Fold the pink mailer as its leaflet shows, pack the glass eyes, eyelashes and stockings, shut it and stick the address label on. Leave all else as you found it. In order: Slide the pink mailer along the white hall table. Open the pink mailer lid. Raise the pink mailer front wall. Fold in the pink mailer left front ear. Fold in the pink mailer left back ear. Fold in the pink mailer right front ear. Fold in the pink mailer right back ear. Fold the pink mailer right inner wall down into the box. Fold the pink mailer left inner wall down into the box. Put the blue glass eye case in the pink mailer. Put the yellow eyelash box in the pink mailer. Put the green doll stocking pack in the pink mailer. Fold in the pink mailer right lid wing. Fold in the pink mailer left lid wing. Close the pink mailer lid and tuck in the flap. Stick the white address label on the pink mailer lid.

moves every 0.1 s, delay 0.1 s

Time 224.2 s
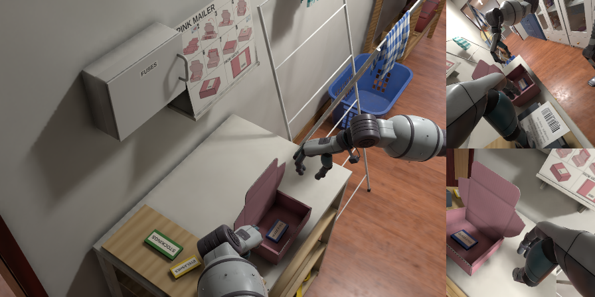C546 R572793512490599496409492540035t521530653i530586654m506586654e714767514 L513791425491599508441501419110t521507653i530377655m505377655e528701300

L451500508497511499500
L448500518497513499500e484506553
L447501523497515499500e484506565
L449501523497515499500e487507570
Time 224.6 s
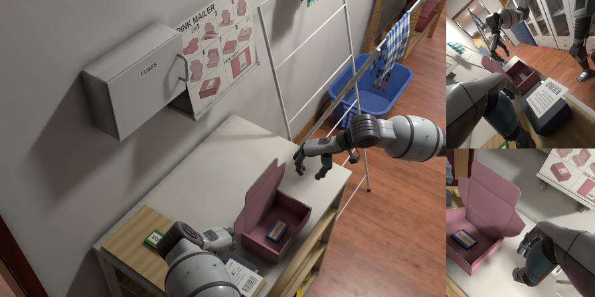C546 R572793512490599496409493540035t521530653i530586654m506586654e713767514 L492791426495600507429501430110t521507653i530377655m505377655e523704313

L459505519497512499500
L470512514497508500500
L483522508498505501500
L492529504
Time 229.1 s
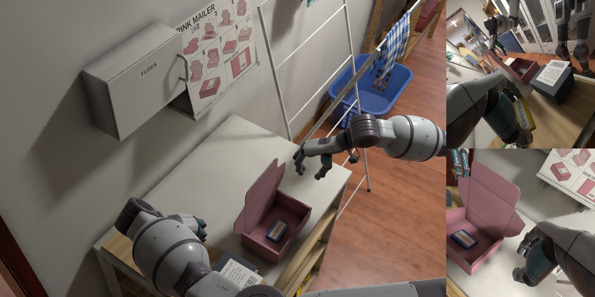C546 R572793512490599496409493540035t521530653i530586654m506586654e713768514 L472791435497600505417500445082t521493653i530391655m506391655e519707342

L508500497500497500500
L519501493501495500500
L533501485501491501500e504495450
L545501480502488502500e508492436
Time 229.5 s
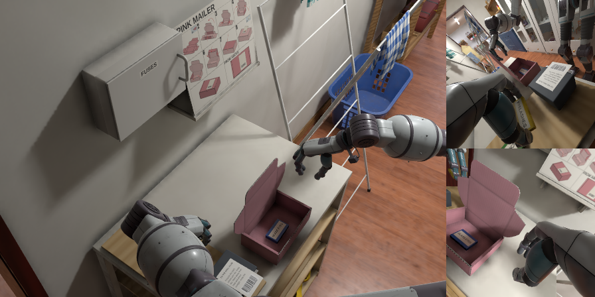C546 R572793512490599495409493540035t521530653i530586654m506586654e713768514 L477791433497600505420500440082t521493653i530391655m506391655e520707336

L553501477503486502500e512491432
L557502477503485501500e515491436
L554501485503487500500e515492450
L549501495503489500500e511494466
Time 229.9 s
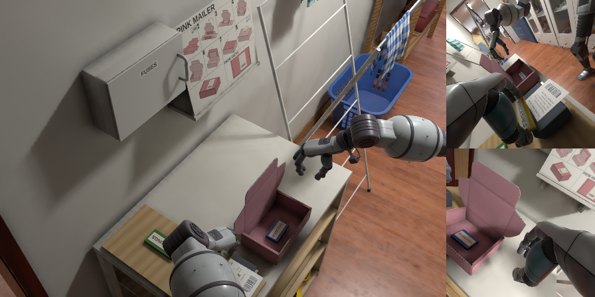C546 R572793512490599495408493540035t521530653i530586654m506586654e714768514 L497791425492600505433498426082t521493653i530391655m506391655e524703309

L543502509502492500500e505498486
L540504520501496499500e499502503
L536500534501498499500e493502519
L535503542e490504531
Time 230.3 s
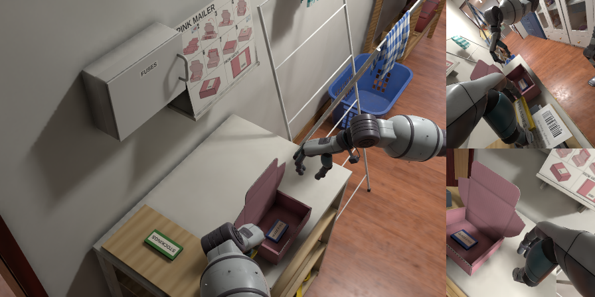C546 R572793512490599496409492540035t521530653i530586654m506586654e713768514 L516792428490599507442500418082t521493653i530391655m506391655e527701301

L536503548e489506539
L537501550e489505543
L538502549e490506545
L535502547e493506545
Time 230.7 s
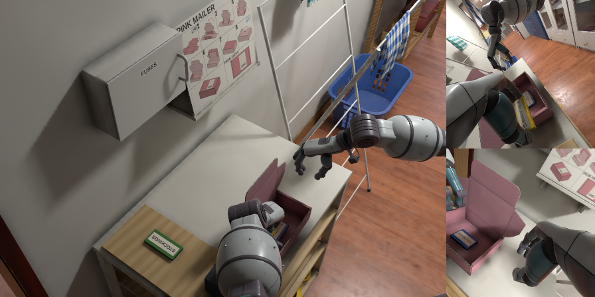C546 R572793512490599496409493540035t521530653i530586654m506586654e713767514 L534793451491599506443500418082t521493653i530391655m506391655e522703318

L529505540e496507540
L522512530e499509532
L515523520
L507529513
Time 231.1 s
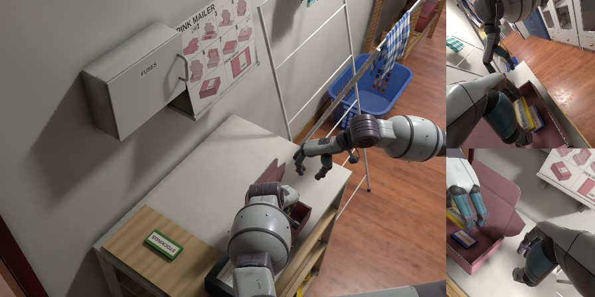C546 R572793512490599496409493540035t521530653i530586654m506586654e713768514 L546797467491599506443500418082t521493653i530391655m506391655e519706336

L503535508500500499500
L501536504e504518511
L500528502
L500519501
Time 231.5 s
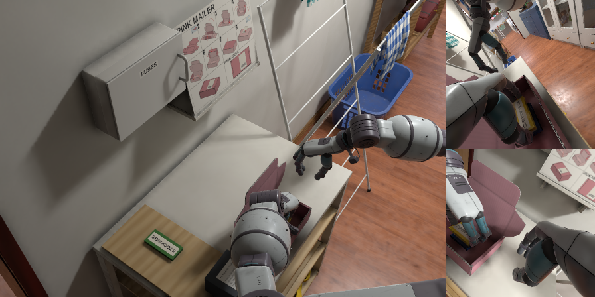C546 R572793512490599496409493540035t521530653i530586654m506586654e713767514 L547811470492600506443500418082t521493653i530391655m506391655e521714343

L500512500
L501510499500500500500
L500506500
hold
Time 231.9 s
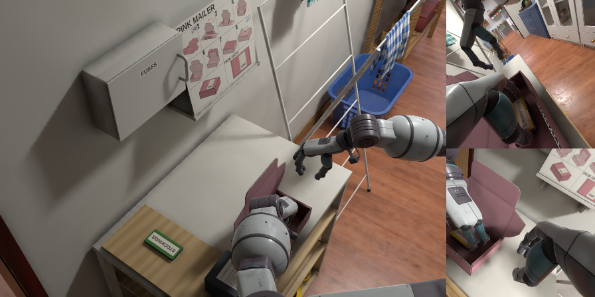C546 R572793512490599496409493540035t521530653i530586654m506586654e713767514 L547816470492599506443501418082t521494653i530391655m506391655e522717344

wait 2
L499503499t501478499i500513500m500509499
Lt500492500i500505500m500503500
Lt500501500i500499500m500499500
hold
Li500499500m500499500
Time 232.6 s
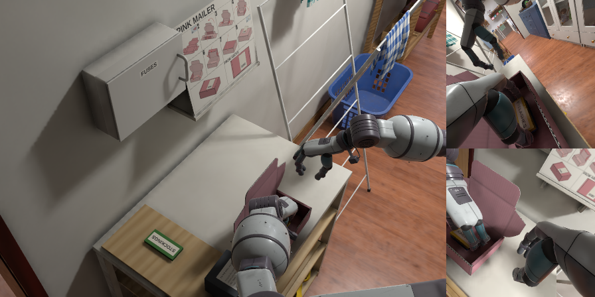C546 R572793512490599496409493540035t521530653i530586654m506586654e714768514 L547816470492599506443501418085t521496653i530390654m506390655e522718344

L500499500t500499500
L500491500t500501500i500498500m500498500
L500483500t500505500i500494500m500494500
L500474499t501510500i500491500m500490500
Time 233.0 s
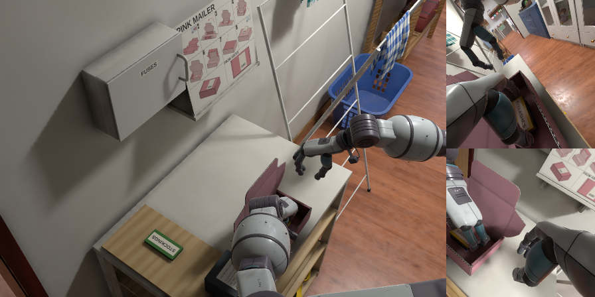C546 R572793512490599496409493540035t521530653i530586654m506586654e713768514 L547815470492599506443500418088t521497653i530388654m506388655e522717344

L500468497t501511500i500491500m500489500e495480492
L498464493500500501500t501509500i500490500m500490500e494477488
L495463490t500508499i500494500m500491500e495479483
L491473483500500500500i500495499e498485478
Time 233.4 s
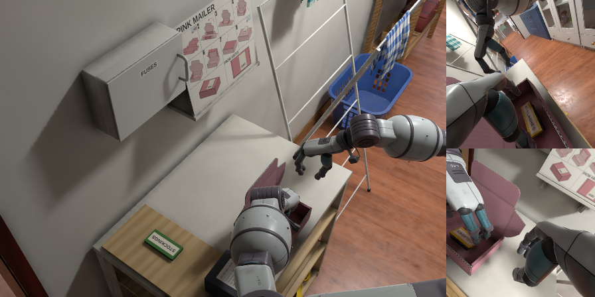C546 R572793512490599496409493540035t521530653i530586654m506586654e713767514 L546802469491599507443500418114t521510653i530375655m506376655e520709340

L484481477e500488473
L477490469e502492467
L472498461e505496461
L466499455e508496456
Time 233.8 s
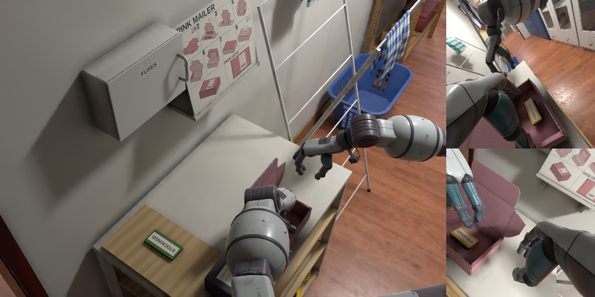C546 R572793512490599495409493540035t521530653i530586654m506586654e714768514 L540793459490599507443500418119t521514652i530372654m506370655e520704328

L463498451500500500500e510494455
L462499449e511494456
L463499450e512495460
L464499459499497500500e511495468
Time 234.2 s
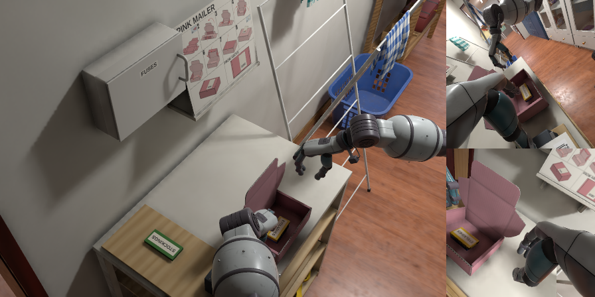C546 R572793512490599495409493540035t521530653i530586654m506586654e714768514 L525792438490599508443501418119t521514652i530372654m506370655e524702308

L464499471499493499500e508495478
L463500486499486499500e503496490
L460501500500479499500e500497499
L460500513500475499500e496496508
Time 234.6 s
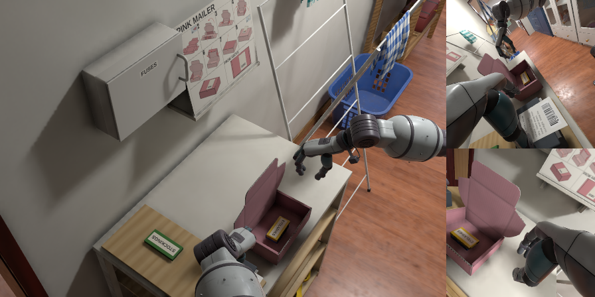C546 R572793512490599496409493540035t521530653i530586654m506586654e714768514 L509792424491599506453501412119t521514652i530372654m506370655e528700298

L460500521500472499500e493495516
L461501525500469499500
L460499528500468500500
L460500528500469500500
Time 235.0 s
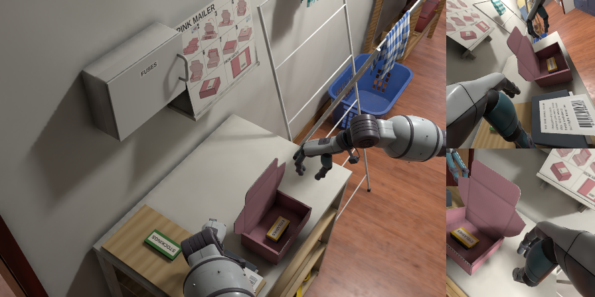C546 R572793512490599496409493540035t521530653i530586654m506586654e713767514 L493792430492600502486501401119t521514652i530372654m506370655e525699304

L460500528501469500500
L460499528501468501500
L460500528500468501500e492505536
L461500528500469500500e493507540
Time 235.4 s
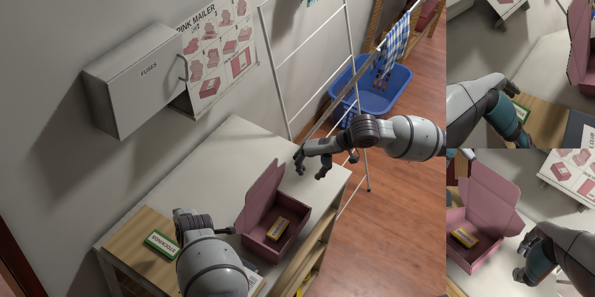C546 R572793512490599496409493540035t521530653i530586654m506586654e713767514 L473792442494600498539500408119t521514652i530372654m506370655e521699317

L462501527500471500500e495510541
L467506523500475501500e498511539
L476514517500480502500e500513534
L486522511500488502500e502515525
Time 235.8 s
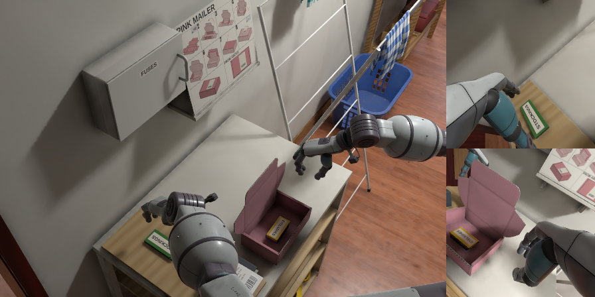C546 R572793512490599496409493540035t521530653i530586654m506586654e713768514 L457794453498600496574498433119t521514652i530372654m506370655e519703335

L493528506500495502500e503516517
L498528503e503515510
L500522502501499501500e502511506
L501513501
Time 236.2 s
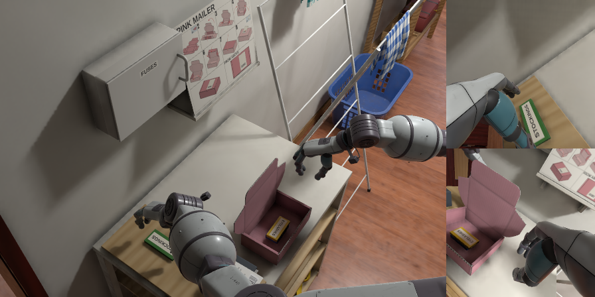C546 R572793512490599496409493540035t521530653i530586654m506586654e713768514 L453804455498600495581499441119t521514652i530372654m506370655e520709343

L501504501500500501500
hold
hold
hold
